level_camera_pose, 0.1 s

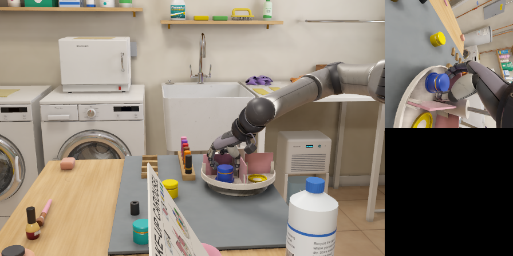R 92 399 1102, 12 95 30, -92 -1 39, 45, tips 13 11 105, 20 68 105, 6 68 105, -8 36 46. Base. Camera 486, 0 26 97, 100 -1 0
R523600526512595530408499539045t500500500i500500500m500500500r500500500 B500500500

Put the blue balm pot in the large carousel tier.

R522592525512595530408499538053t500495500i500505500m500504500r500498505
